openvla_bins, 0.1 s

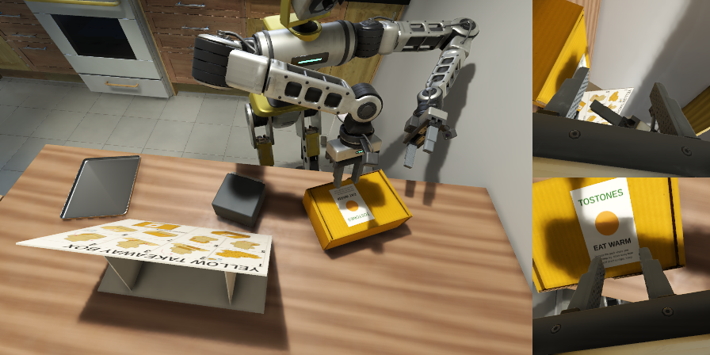R 204 7 606, 8 73 67, -95 25 -17, 40. L 393 -55 615, -42 82 -40, 5 -41 -91, 70. Base. Camera 660, 1 -53 -85

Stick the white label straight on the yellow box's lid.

122 125 118 117 131 126 162 128 128 128 128 128 128 162 128 128 128
